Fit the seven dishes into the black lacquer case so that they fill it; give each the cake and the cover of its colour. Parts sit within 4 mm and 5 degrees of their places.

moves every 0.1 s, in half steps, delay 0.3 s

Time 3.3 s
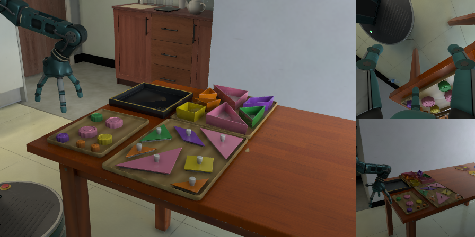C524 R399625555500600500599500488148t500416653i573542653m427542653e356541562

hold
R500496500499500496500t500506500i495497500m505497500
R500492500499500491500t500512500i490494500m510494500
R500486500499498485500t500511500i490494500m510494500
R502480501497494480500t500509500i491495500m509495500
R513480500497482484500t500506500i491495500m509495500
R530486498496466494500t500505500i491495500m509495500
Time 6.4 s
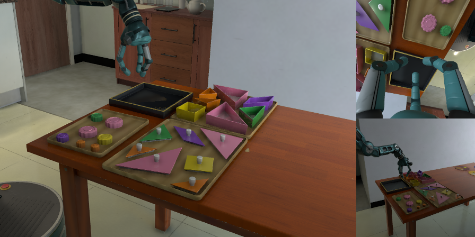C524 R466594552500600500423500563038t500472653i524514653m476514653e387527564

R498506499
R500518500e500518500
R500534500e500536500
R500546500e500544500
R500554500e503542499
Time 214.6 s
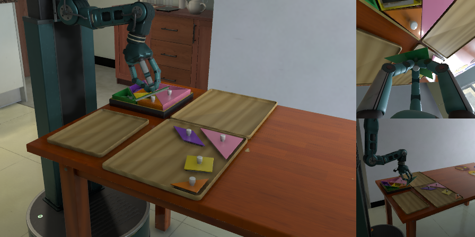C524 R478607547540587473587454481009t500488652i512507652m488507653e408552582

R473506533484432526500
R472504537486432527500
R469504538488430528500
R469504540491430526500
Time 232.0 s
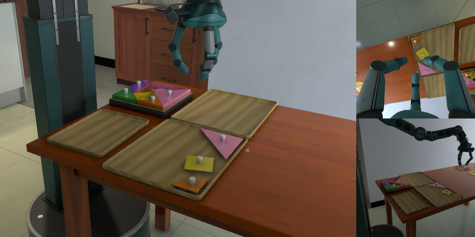C524 R512560444500600501470499595042t500471653i525515653m475515652e468507515

R500500500
hold
R500502500
R500508500e500510500
R500518500e500520500
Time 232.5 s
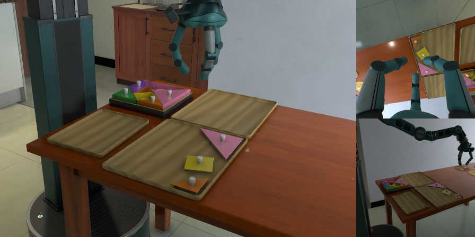C524 R512560444500600500470500595042t500471653i525515653m475515652e468507515

R500528500e500530500
R500536500e500538500
R500544500e500544500
R500552500e500544500
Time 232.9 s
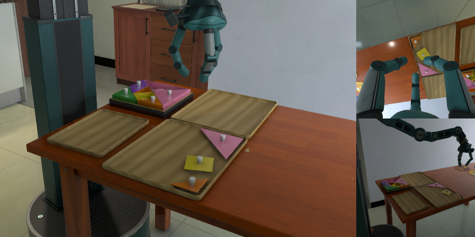C524 R512562444500600500470500595042t500471653i525515653m475515652e468509514

R500552500e500544500
R500548500e500544500
R500544500e500544500
R500542500e500542500
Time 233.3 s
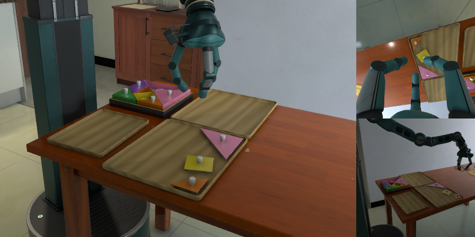C524 R512570444500600500470500595042t500471653i525515653m475515652e468518515

R500540500e500542500
R500542500e500542500
R500542500e500542500
R500540500e500542500
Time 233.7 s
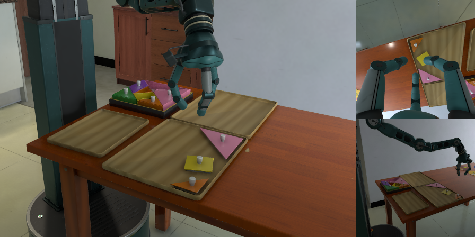C524 R512581444500600500470500595042t500471653i525515653m475515652e468528515

R500542500e500542500
R500540500e500542500
R500542500e500542500
R500542500e500542500
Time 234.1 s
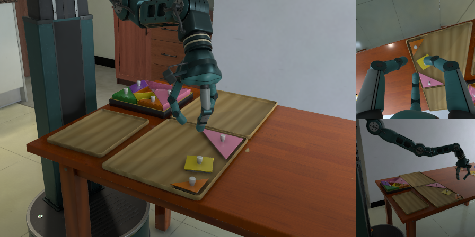C524 R512591444500600500470500595042t500471653i525515653m475515652e468537515

R500542500e500542500
R500542500e500544500
R500544500e500544500
R500542500e500544500
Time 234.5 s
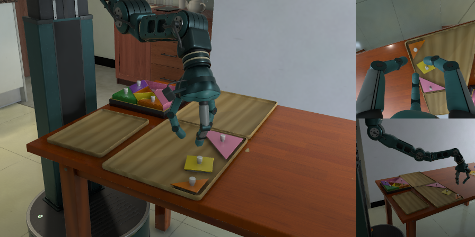C524 R512600444500600500470500595042t500471653i525515653m475515652e468546515

R500544500e500544500
R500542500e500544500
R500542500e500544500
R502538501e500544500
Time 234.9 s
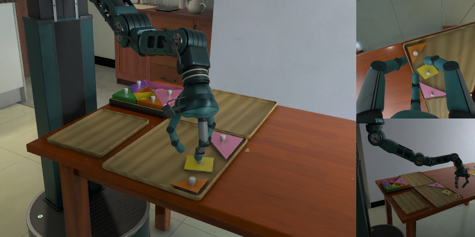C524 R512609444500600500470500595042t500471653i525515653m475515652e468555515

R502532501e500544500
R500522500e500530500
R500512500e500514500
hold
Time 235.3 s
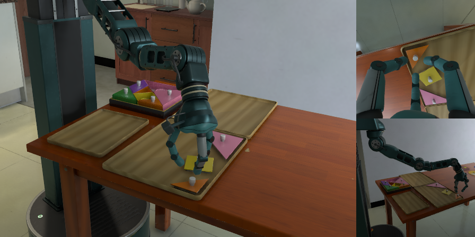C524 R512618444500600500470500595042t500471653i525515653m475515652e468565515

R499502502
hold
hold
hold
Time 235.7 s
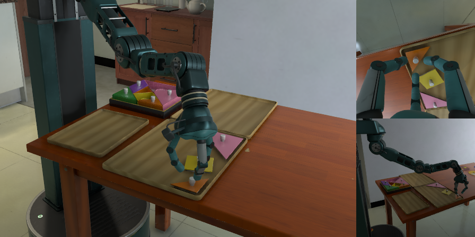C524 R512622444500600500470500595042t500471653i525515653m475515652e468569514

R500504500t500506500i495497500m504498501
R500508500
R500516500t500506500i495497500m504498500
R500524500t500506500i495497500m505497500
R500530500t500506500i495497500m505497500
R500528500t500506500i495497500m505497500
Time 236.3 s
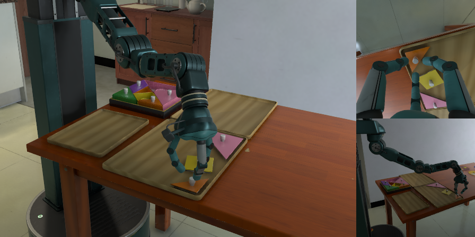C524 R512622444500600500470500595035t500475653i522513653m477513653e468569515

R500520500t500506500i495497500m505497500
R500510500t500506500i495497500m505497500
Rt500506500i495497500m505497500
Rt500506499i495497499m506497499
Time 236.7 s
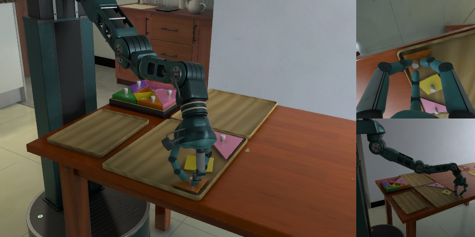C524 R512628444500600500470500595022t500482653i517510653m482510653e468569515

Rt500502499i498499499m502499499
R500502500t500507496i490494494m510494494
Rt500514492i482490488m517490489
Rt500518490i477487484m522487485
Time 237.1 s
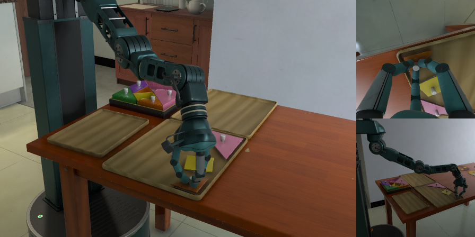C524 R512629444500600500470500595012t500487653i513508654m486508654e468569515

Rt500512494i484491491m516491491
Ri484491491
hold
R500492500e500492500
R500478500e500478500
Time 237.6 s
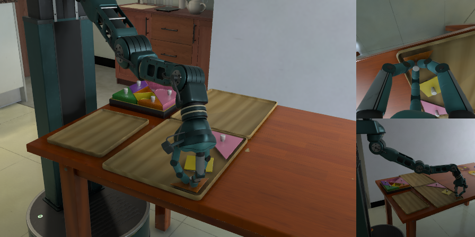C524 R512629444500600500470500595010t500488652i512507652m488507652e468569515

R500464500e500464500
R500452500e500458500
R499446502t500514493i482490489m518490489e500460500
R499452502t500515492i481489488m519489488e500460500
R500458500t500516491i479488486m521488487e500458500
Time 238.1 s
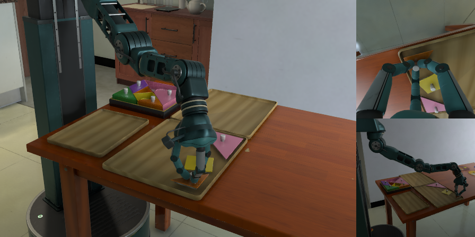C524 R512626444500600500470500595010t500488652i512507652m488507652e468565515

R500460500t500517491i478487486m522488486e500458500
R500458500e500458500
R500458500e500458500
R500458500e500460500
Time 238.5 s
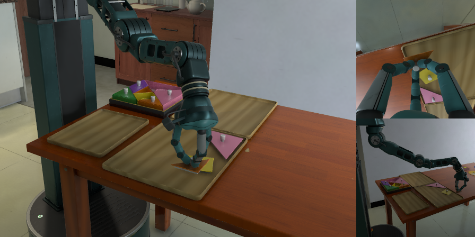C524 R512616444500600500470500595010t500488652i512507652m488507652e468556515

R500460500e500460500
R500460500e500460500
R500466500e500460500
R500476500e500462500
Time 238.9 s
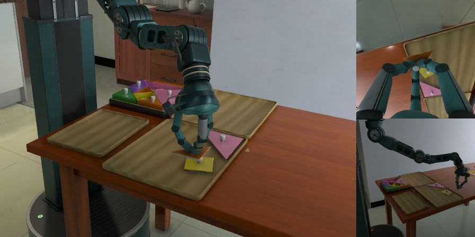C524 R512605444500600500470500595009t500489652i512507653m488507652e468547515

Re500478500
hold
hold
hold
